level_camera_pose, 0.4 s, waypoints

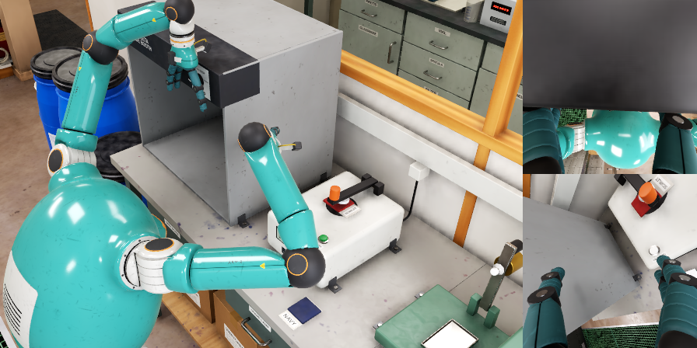R 39 873 1218, 25 71 66, 8 67 -74, 126, tips 0 -75 146, 12 74 147, -12 74 147. L -200 752 1337, 0 100 0, 61 0 -79, 126, tips 0 75 145, 12 -74 147, -12 -74 147. Camera 1191, 0 60 80, 100 1 0
R510718554525571566508567426126t500500500i500500500m500500500 L450688584500600500561500421126t500500500i500500500m500500500

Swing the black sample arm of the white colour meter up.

R525730550554563556539540417126
